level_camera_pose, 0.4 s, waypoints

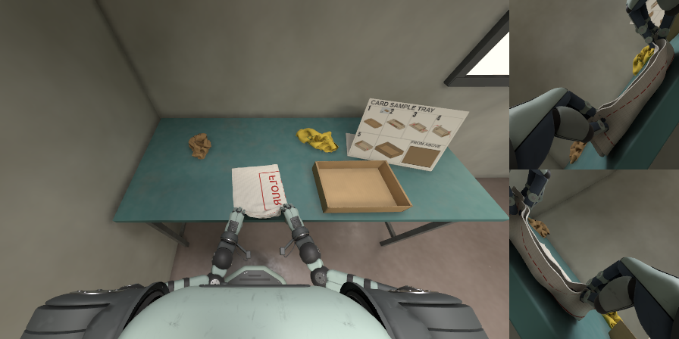R 120 696 284, -19 67 72, -25 -74 62, 0, tips 13 30 104, 18 42 105, 3 41 107, -11 38 102. L -53 703 271, 14 67 73, -22 74 -64, 0, tips 14 -31 105, 18 -44 106, 4 -40 106, -11 -38 102. Base. Head 0 55. Camera 1548, 0 82 57, 100 0 0
R530674321481567572475426562000t500500500i500500500m500500500r500500500 L487676318514567573478574436000t500500500i500500500m500500500r500500500 B500500500 E500500

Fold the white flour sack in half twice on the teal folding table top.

R528662338481582553472443578000t506541473i495472482m503484489 L484663335517583553473556422000t506458471i496529483m501515491 E499500
